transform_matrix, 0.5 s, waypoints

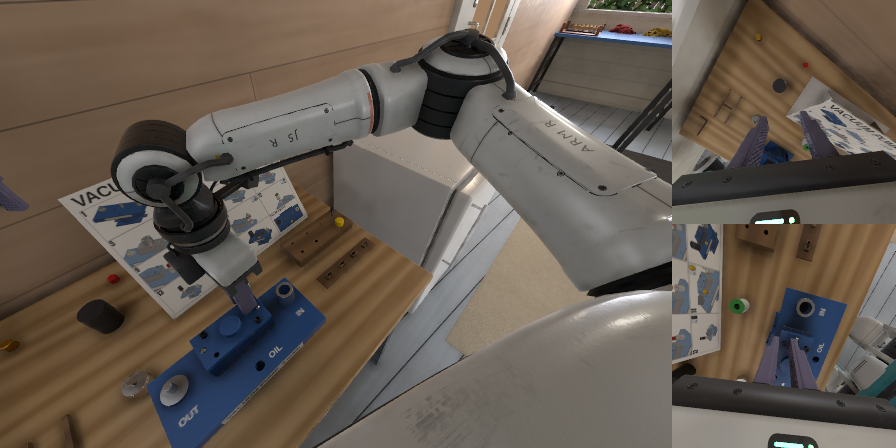R 382 26 933, 0 0 -100, -89 -46 0, 17. L 540 282 1087, 0 0 -100, 91 -41 0, 54. Base. Camera 143 -34 1312, 63 -29 -72, -42 -91 0
right matrix: 0.457 -0.889 -0.002 0.382 -0.889 -0.457 -0.004 0.026 0.002 0.003 -1.000 0.933; gripper: 0.017
left matrix: 0.412 0.911 -0.001 0.540 0.911 -0.412 -0.002 0.282 -0.002 0.000 -1.000 1.087; gripper: 0.054
base: 0.000 0.000 0.000

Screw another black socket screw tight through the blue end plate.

right matrix: 0.998 0.061 0.002 0.382 0.061 -0.998 -0.005 0.026 0.002 0.005 -1.000 0.933
